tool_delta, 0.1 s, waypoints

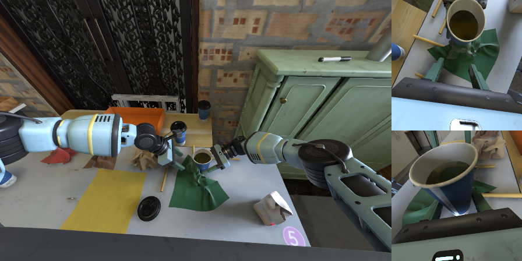R 32 574 331, -87 43 -26, -29 -1 96, 64. L -67 504 313, 49 87 8, 16 0 -99, 60. Base. Head 3 45. Camera 628, 0 71 71, 100 0 0

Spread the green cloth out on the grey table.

R501500500499500500499 L499502522500499499506 B500500500 E502500
